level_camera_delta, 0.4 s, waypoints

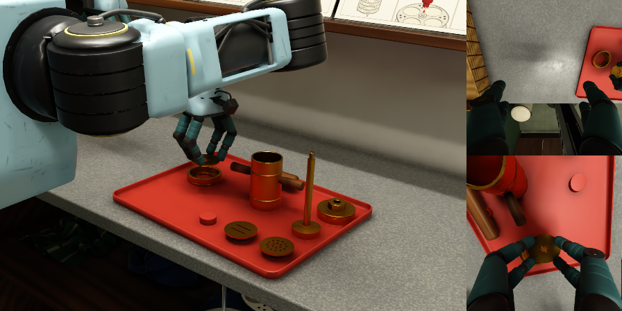R -44 422 1031, -1 100 -1, -82 -1 -58, 27, tips 19 -21 130, 19 22 131, -19 22 131, -19 -22 131. L -250 268 1194, 0 100 0, 79 0 -62, 112, tips 19 66 131, 19 -66 131, -19 -66 131, -19 66 131. Camera 502, 1 38 92, 100 -2 0

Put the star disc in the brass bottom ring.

R494523548502487500486t499519492i500469485m500469485r500532485 L500500500500500500500
